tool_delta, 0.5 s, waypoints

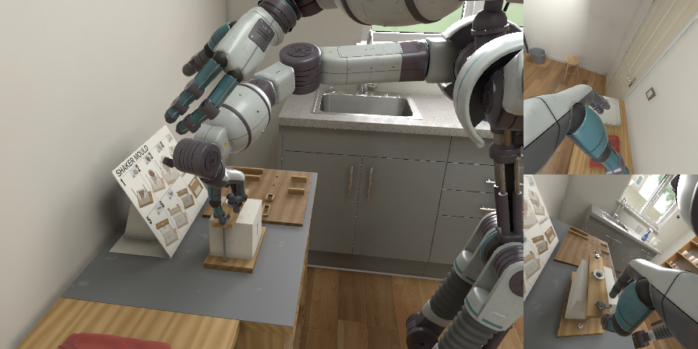R -80 610 1113, 6 99 8, 57 -10 82, 23, tips 21 28 153, 22 88 155, 9 54 89. L -115 181 718, -76 63 20, 0 -30 96, 119, tips 21 14 152, 30 -130 154, 6 -130 154. Base. Camera 787, 0 41 91, 100 -1 0

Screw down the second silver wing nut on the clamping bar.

R503484498510501500501t500500501i500500500m500500503 B500500500
